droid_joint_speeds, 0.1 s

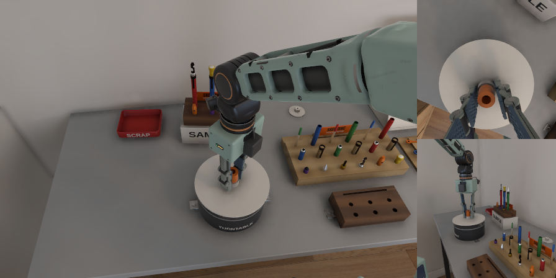R joints 14 8 1 117 0 54 -13, 414 -90 115, 1 0 -100, 1 -100 0, 31. Torso joints 242. Base. Camera 183 225 695, 45 -47 -76, -73 -68 -2

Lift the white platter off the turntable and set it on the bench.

[0.00, -0.18, 0.00, -0.14, 0.01, 0.31, -0.01, 0.85, 0.001, 0.000, 0.000, 0.00]
